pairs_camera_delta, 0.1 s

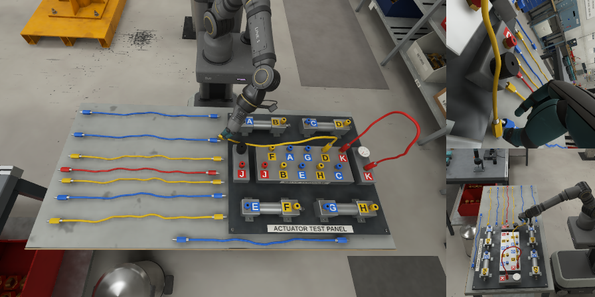R 13 -55 704, -35 26 90, -48 77 -41, 12, tips 13 22 105, 13 57 105, 5 36 62. Base. Camera 1482, 5 -44 -89

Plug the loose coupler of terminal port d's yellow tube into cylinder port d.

position x=+0 y=+1 z=+1 rotation rx=+2.0 ry=+0.7 rz=-0.8 grip=-1 thumb thumb_x=+0 thumb_y=-1 thumb_z=+0 index index_x=+0 index_y=+0 index_z=+0 middle middle_x=+0 middle_y=+0 middle_z=+0 | base forward=+0 left=+0 turn_left=+0.0
